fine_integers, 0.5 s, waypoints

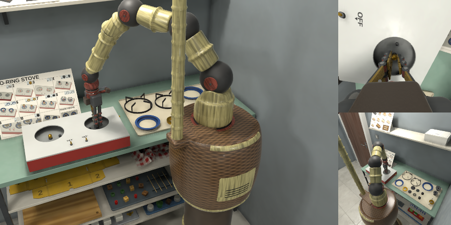R 516 399 79, 0 0 -100, 97 26 0, 15. Base. Camera -943 639 1079, 76 -34 -55, -40 -92 1
51608,39923,7931,19083,24949,-29,1523,0,0,0

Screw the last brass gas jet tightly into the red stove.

51509,39888,7941,29150,11647,-53,838,-15,-20,-1
